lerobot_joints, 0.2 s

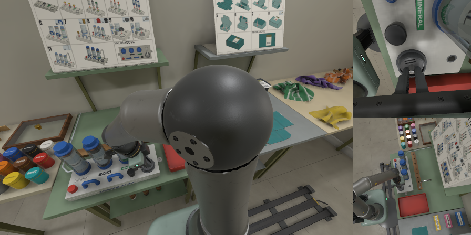R joints -56 7 -16 129 -15 57 -42, 318 165 65, 1 -31 -95, 100 1 0, 11. Torso joints 446. Base. Camera 12 127 602, 70 -20 -69, -28 -96 0
{"j1.pos": -55.6, "j2.pos": 7.4, "j3.pos": -16.2, "j4.pos": 128.6, "j5.pos": -14.6, "j6.pos": 56.6, "j7.pos": -41.7, "grip.pos": 10, "t1.pos": 445.6, "forward.pos": 0.0, "left.pos": 0.0, "turn_left.pos": 0.0}

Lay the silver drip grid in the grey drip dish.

{"j1.pos": -55.6, "j2.pos": 7.4, "j3.pos": -16.2, "j4.pos": 128.6, "j5.pos": -14.6, "j6.pos": 56.6, "j7.pos": -41.7, "grip.pos": 23, "t1.pos": 445.5, "forward.pos": 0.0, "left.pos": 0.1, "turn_left.pos": 0.0}
